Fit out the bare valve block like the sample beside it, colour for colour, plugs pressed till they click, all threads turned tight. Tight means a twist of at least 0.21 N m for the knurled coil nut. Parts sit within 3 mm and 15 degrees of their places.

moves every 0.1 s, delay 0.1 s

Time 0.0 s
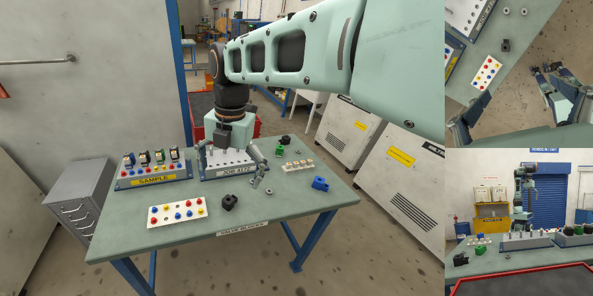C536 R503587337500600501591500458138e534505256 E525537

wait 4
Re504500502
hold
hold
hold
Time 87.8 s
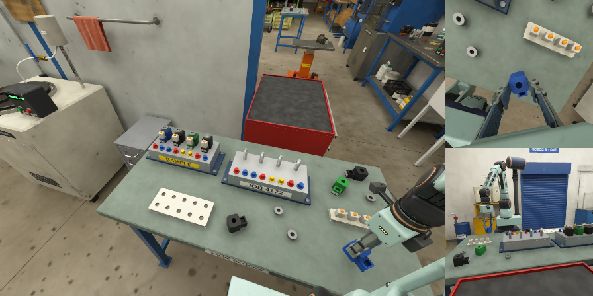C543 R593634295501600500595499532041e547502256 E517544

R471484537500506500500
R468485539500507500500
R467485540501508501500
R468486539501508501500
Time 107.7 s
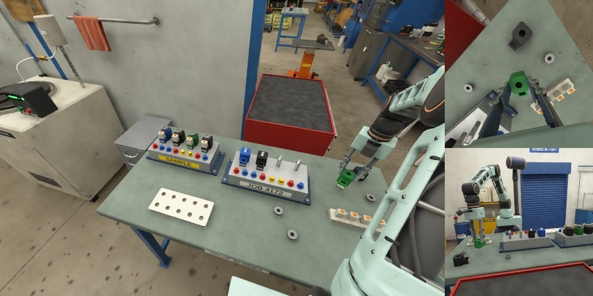C543 R620632359500600500572500431041e574524297 E517544

R479453505500492500500
R468459508500492500500
R457472510500492500500
R451482512500491500500
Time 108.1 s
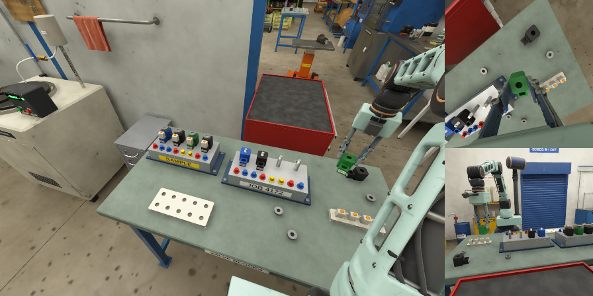C543 R609612362500600500580500440041e567517291 E517544

R449487512500491500500
R449488512500491501500
R448488512500492501500
R449489512499492500500
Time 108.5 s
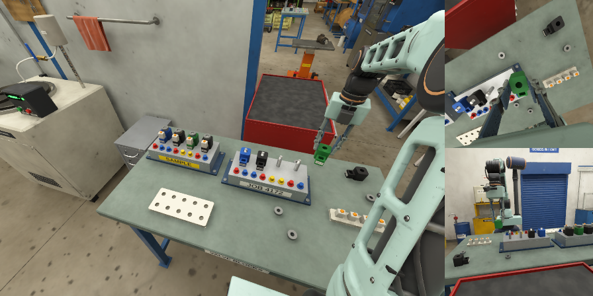C543 R587607367500600501588500452041e558513289 E517544

R450489512500491500500
R455491511500491500500
R460496509500492501500
R467503508500493501500
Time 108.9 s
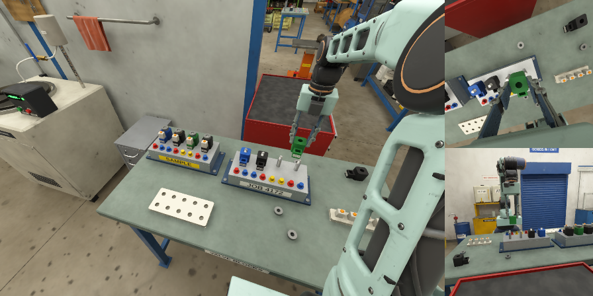C543 R566603372501600500593499464041e551511289 E517544

R475514506500494501500
R485522503500496500500
R494520501
R499512501
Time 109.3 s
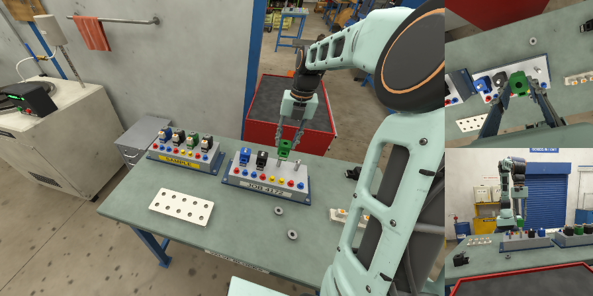C543 R557610374501600500596499471041e549512291 E517544

hold
hold
R500499499
hold
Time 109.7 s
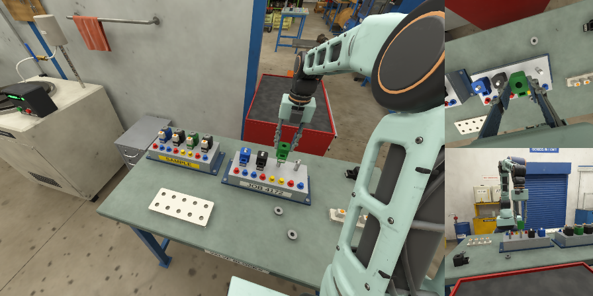C543 R557612374500600500596500471041e549513292 E517544

R500500500
hold
hold
hold
R500503499
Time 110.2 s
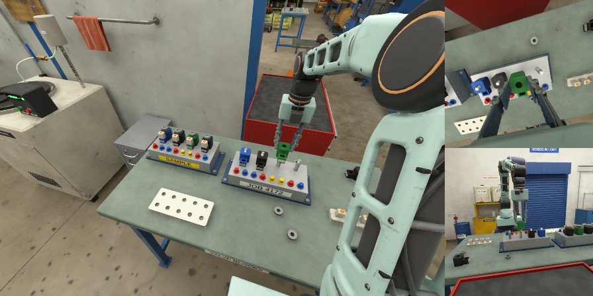C543 R557612374500600500596500471041e549513292 E517544

R500507498
R500510498
R500511499
R500511500
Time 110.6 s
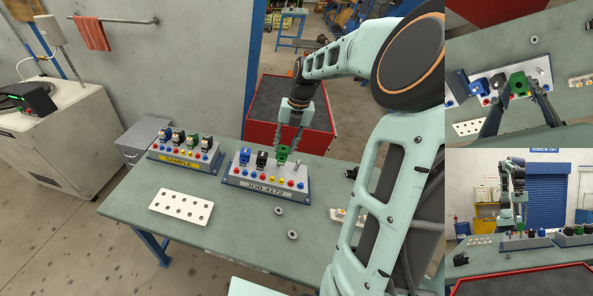C543 R557615374500600500596500471041e549513293 E517544

R500511500
R500511500
R500511500
R500511500
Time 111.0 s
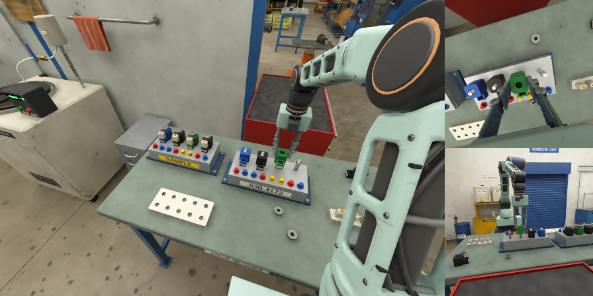C543 R557621374500600500596500471041e550514294 E517544

R500511500e505503504
R500511500
R500511500
R500510500
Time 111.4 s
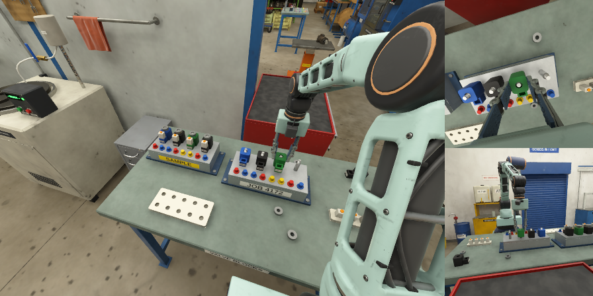C543 R557626374500600500596500471041e551516296 E517544

R500508500
hold
hold
R500502500500500500510
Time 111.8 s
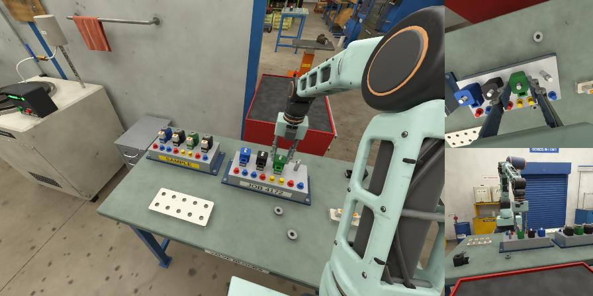C543 R557628374500600500596500471041e551516298 E517544

hold
hold
hold
R500498500
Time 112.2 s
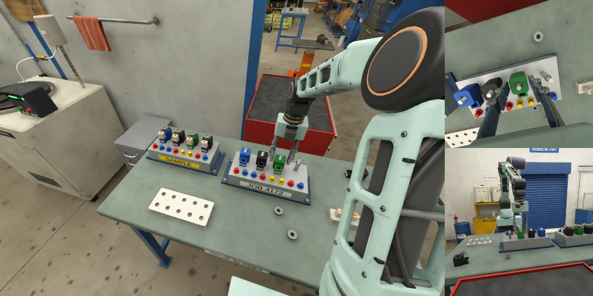C543 R557629374500600500596500471052e551517298 E517544

R500493500
R500485500
R500474500
R502467500500501500508
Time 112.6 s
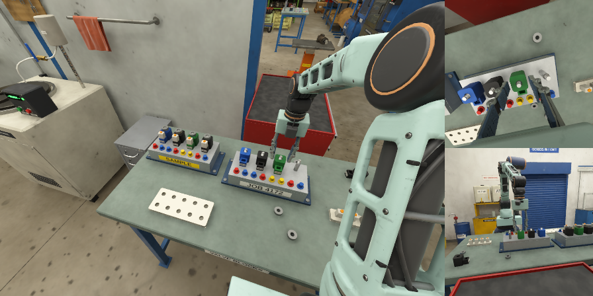C543 R557624374500600500596500471052e551516296 E517544

R508467501500503500500
R517473500500507500500
R527484500500513500500
R534498500499517500500
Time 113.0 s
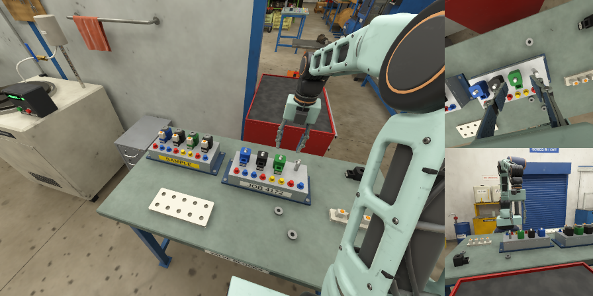C543 R562611374501600501593500463060e551513292 E517544

R543506501499521500500
R548510501500522500500
R552511500500523500500
R554511501500523500500
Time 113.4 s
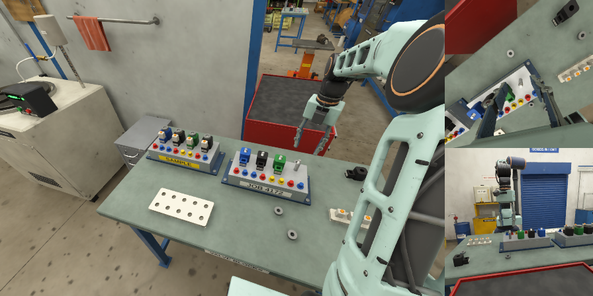C543 R581614374500600500577500436060e556515295 E517544

R553511501500523500500
R552511501501523499500
R553511501501523499500
R552511501500523499500
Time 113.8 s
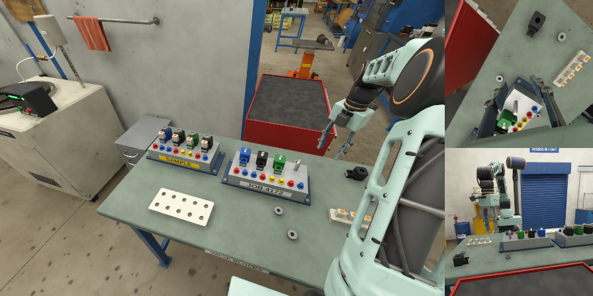C543 R604619374500600500550500413060e564522300 E517544

R553511500500523499500
R551510501500522499500
R551510500500523499500
R550513501501523499500
